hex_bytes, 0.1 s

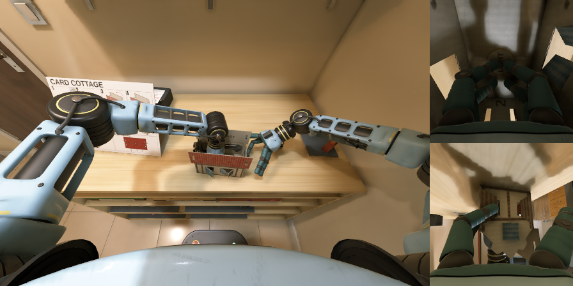R 129 489 304, -77 62 -19, 22 -2 -98, 88, tips 19 -12 128, 19 92 115, -19 92 115, -19 -49 131. L 4 539 296, 1 100 0, -12 0 -99, 6, tips 18 11 130, 19 -12 130, -19 -14 130, -19 12 130. Base. Head 0 54. Camera 555, 0 81 59, 100 0 0

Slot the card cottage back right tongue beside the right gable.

7EA80380B7F678B85137480080080080080080080080080080080C800800800800800800800E5080F80B8118008008008008008008007F2804800800800800800
